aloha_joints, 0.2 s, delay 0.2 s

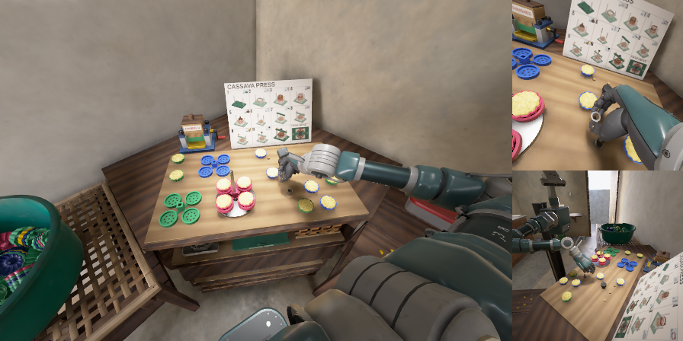R joints -46 83 33 128 -134 55 -96, 453 -331 75, 17 28 -94, 86 -51 0, 15, tips 15 32 124, 23 62 125, 6 62 125, -9 40 59, -21 39 54. Torso joints 682. Base. Head -28 46. Camera 122 -44 554, 61 -32 -72, -47 -88 0
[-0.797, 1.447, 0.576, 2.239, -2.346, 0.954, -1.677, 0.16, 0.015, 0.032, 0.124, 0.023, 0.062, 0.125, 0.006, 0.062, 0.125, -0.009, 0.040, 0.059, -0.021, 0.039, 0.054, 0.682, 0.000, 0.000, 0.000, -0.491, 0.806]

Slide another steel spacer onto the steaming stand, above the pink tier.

[-0.674, 1.578, 0.688, 2.250, -1.956, 0.967, -1.991, 0.00, 0.015, 0.040, 0.122, 0.023, 0.059, 0.124, 0.006, 0.058, 0.124, -0.010, 0.041, 0.057, -0.021, 0.040, 0.052, 0.682, 0.000, 0.000, 0.000, -0.490, 0.806]
